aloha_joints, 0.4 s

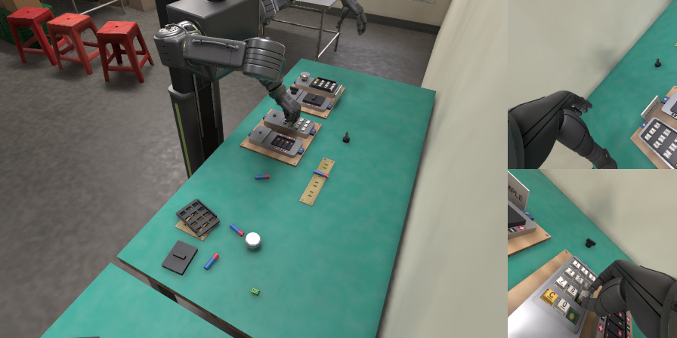R joints 101 -2 -124 127 44 -81 134, 341 57 56, 3 1 -100, 99 16 3, 1, tips 13 30 104, 13 50 105, 6 38 53, -8 36 47, -18 35 43. L joints -62 64 91 127 89 -81 10, 328 465 264, 0 0 -100, -100 0 0, 81, tips 13 10 103, 18 -89 104, 3 -90 105, -11 -90 102, -24 -88 86. Torso joints 696. Base. Camera 811 -768 763, -43 55 -72, 79 62 0
[-1.089, 1.109, 1.580, 2.208, 1.547, -1.418, 0.178, 1.00, 0.013, 0.010, 0.103, 0.018, -0.089, 0.104, 0.003, -0.090, 0.105, -0.011, -0.090, 0.102, -0.024, -0.088, 0.086, 1.754, -0.034, -2.161, 2.223, 0.762, -1.406, 2.332, 0.01, 0.013, 0.030, 0.104, 0.013, 0.050, 0.105, 0.006, 0.038, 0.053, -0.008, 0.036, 0.047, -0.018, 0.035, 0.043, 0.696, 0.000, 0.000, 0.000]

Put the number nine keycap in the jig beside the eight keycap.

[-1.088, 1.112, 1.584, 2.207, 1.550, -1.422, 0.179, 1.00, 0.013, 0.010, 0.103, 0.018, -0.089, 0.104, 0.003, -0.090, 0.105, -0.011, -0.090, 0.102, -0.024, -0.088, 0.086, 1.763, -0.084, -2.200, 2.210, 0.753, -1.417, 2.386, 0.00, 0.015, 0.042, 0.100, 0.015, 0.038, 0.101, 0.006, 0.038, 0.053, -0.008, 0.035, 0.047, -0.018, 0.034, 0.044, 0.694, 0.000, 0.000, 0.000]
